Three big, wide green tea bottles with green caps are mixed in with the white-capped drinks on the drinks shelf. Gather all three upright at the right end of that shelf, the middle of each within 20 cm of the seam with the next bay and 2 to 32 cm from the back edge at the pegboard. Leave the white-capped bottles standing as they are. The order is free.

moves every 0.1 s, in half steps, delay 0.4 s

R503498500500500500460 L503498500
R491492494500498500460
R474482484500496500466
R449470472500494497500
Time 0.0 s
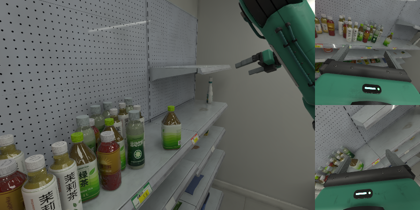C514 R596508450438536570579529555110e562463356 L536535269441514579579488561110e601610196

R427462463502490496500
R412462459504488495500
R406470461503486493500
R403478463503484493500e481558421
R403486466503482493500e481560435
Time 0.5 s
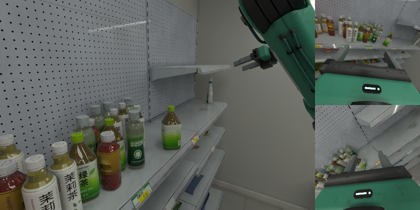C514 R587504446436537567577527558066e558467348 L537535269441514579579488561110e601610196

R401492464503480493500e460582457
R397500462503480493500e458590468
R397508465503480493500e462588478
R396512463503478493500e474578477
R401516464503478493500e490558468
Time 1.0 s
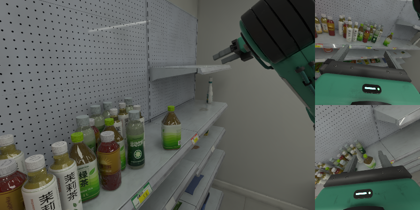C514 R560497435429540558569521569066e551483327 L537535268441514579579488561110e601610196

R405518462504478492500e487568478
R405522459503478490500e481578487
R405528459503478490500
R405530459504478492500
R408530457503478493500e494560487
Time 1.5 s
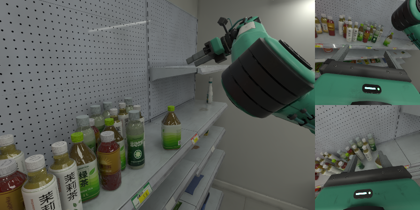C514 R531500425423544545555514582066e543504320 L536535269441514579579488561110e601610196

R412532455503478493500e491566494 L504498499
R412536455503478493500e498554490
R414534451503480493500e503548483
R417536448503482493500e498564494
R419538447503482493500e500560493
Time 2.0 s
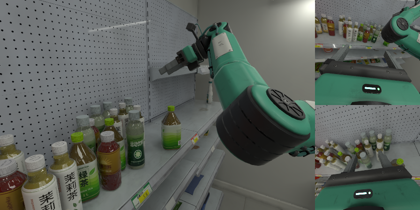C514 R504509413419550530538507592066e541522315 L536535268441514579579488561110e601610196

R419538444503484493500e500560500
R422536442502486496500e501560502
R424538441500486497500e505554497
R425536438500490497500e506554498
R426536437e504566509
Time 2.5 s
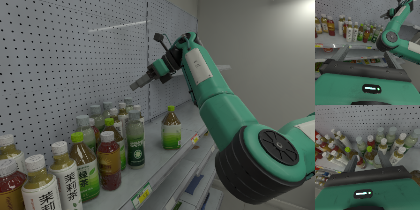C514 R479520398419556517521502598066e540537313 L536535268441514579579488561110e601610196

R428536436500498500500e506560508
R428536433e510544498
R437530442e504540509
R449524455e500532514
R467516474
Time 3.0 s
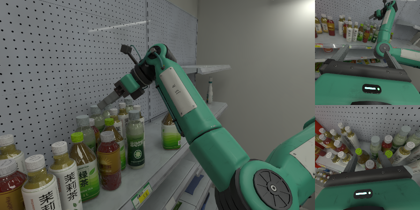C514 R457530380420559511513500599066e541553314 L536535268441514579579488561110e601610196

R490504492
hold
R504496502
hold
R500510507
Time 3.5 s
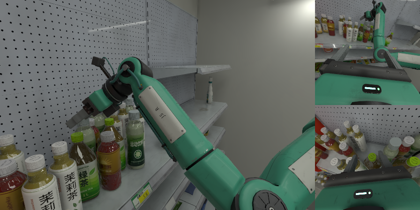C514 R442538368420559510513500599066e543562315 L536535268441514579579488561110e601609196

R498528514
R491544519
R484556519
R480552514
R483536507
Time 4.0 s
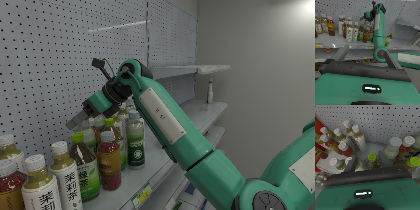C514 R442539369419558510513500599066e543563315 L536535268441514579579488561110e601610196

R491520504
hold
hold
R503496500500500500460
R503498500500500500460
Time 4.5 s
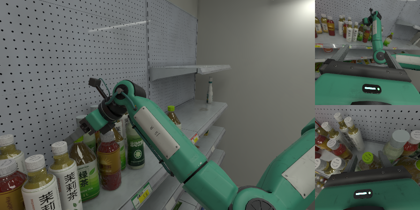C514 R437552372420558510513500599066e543569318 L536535268441514579579488561110e601610196

R504498502500500500460
R503498500500500500468
R503494500
R503482500
R503468500
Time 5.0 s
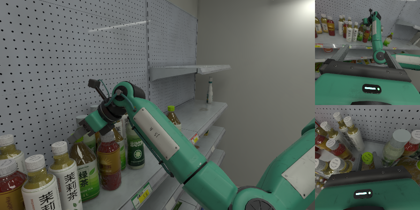C514 R437552372419558510513500599032e543570318 L536535268441514579579488561110e601610196

R506454501
R507454500
R509466499
R509480499
hold
